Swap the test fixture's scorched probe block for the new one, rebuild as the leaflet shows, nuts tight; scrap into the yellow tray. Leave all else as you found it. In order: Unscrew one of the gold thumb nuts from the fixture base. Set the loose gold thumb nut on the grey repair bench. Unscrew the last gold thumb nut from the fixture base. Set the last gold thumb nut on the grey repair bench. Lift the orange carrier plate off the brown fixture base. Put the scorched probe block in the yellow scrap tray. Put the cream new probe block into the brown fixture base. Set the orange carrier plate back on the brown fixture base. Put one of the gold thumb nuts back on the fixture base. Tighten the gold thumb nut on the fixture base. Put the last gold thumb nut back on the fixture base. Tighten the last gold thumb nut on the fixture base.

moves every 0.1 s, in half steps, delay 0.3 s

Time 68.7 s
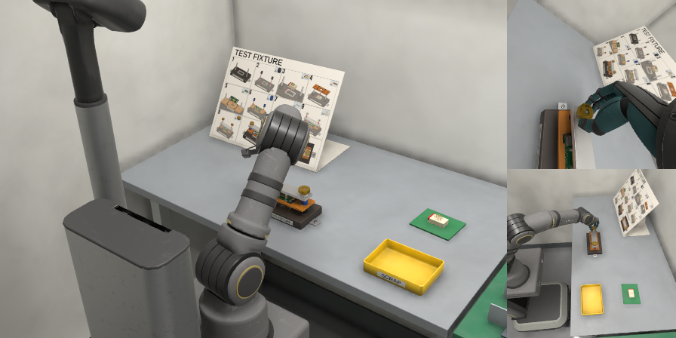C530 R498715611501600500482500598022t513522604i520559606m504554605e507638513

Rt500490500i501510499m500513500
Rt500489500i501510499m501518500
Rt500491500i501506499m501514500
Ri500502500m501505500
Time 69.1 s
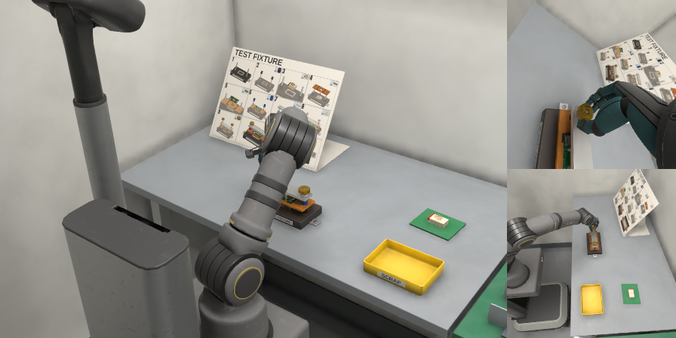C530 R498715611500600500478500597027t513520604i519562606m504557605e509639513

Rm501499500
hold
R498500511
R497500523
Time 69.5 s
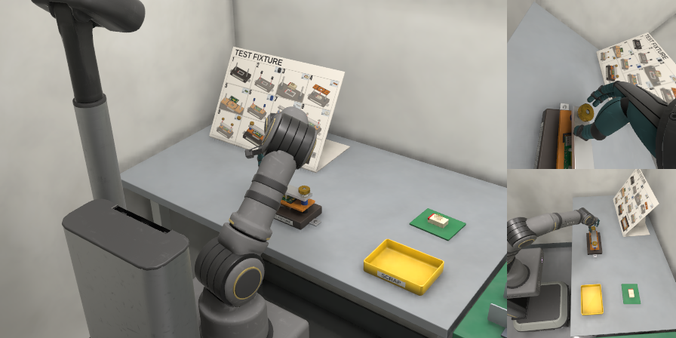C530 R498715610500600500478500597050t513509604i520571605m505573605e509639513

R503500532500504500500
R511500534500508500500
R517498533500512500500
R517498533502512500500
R509498533502514500500
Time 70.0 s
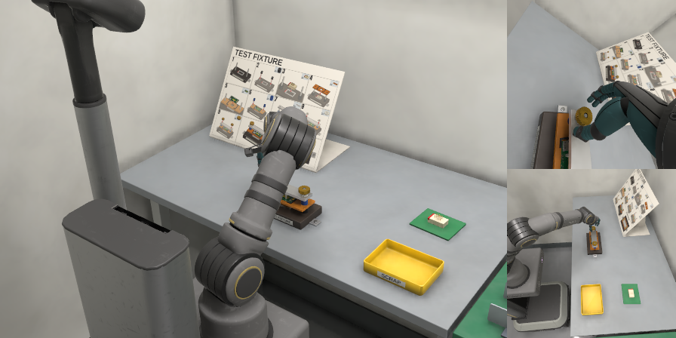C530 R497715613500600500478500598050t513508604i520571605m506571605e509641515

R498498531502514500500t499506500
R487498525500514500500t500507501
R478498519500514500500t502507501
R473500508500514500500t504507501
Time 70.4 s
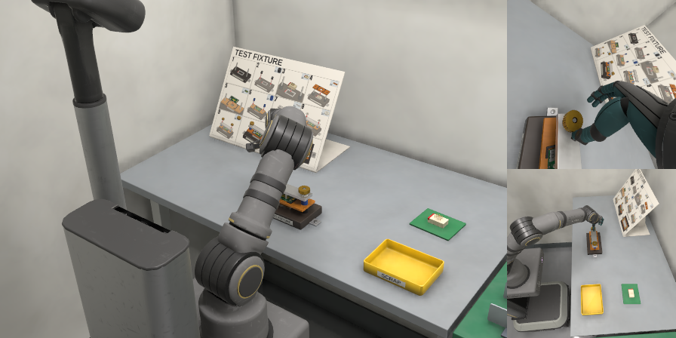C530 R500715618500600500484500599055t512503604i520571605m506571605e508643519

R471500498500514500500t507506501
R472500486500514500500t510503501
R478500476500516502500t513499501
R487502468500516502500t514494501
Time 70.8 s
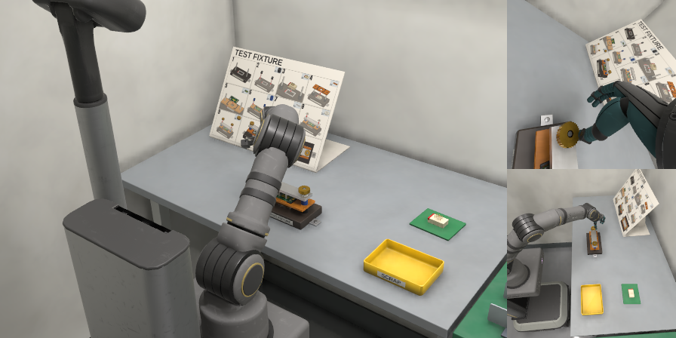C530 R498715622500600500493501600048t505511604i520571605m506571605e503643522

R503502465500516502500t511488501
R518502468500516500500t506485500
R529502473500514500500t500484500
R535500484500514500500t497486500
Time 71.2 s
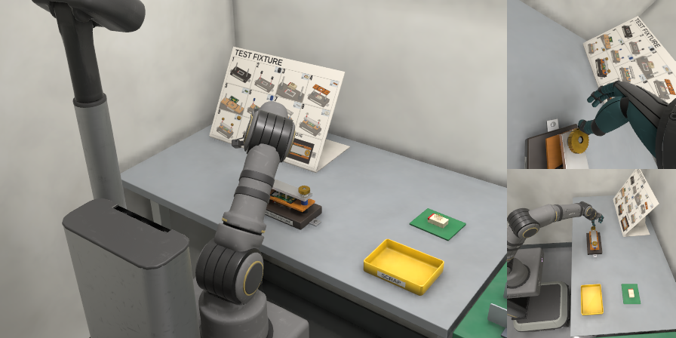C530 R494714619500600500500500600038t517520604i520571605m506571605e499639519

R538498494500514500500t492490500
R536500507500514500500t491494500
R530500516500514500500t492499500
R520500524500514500500t492503500
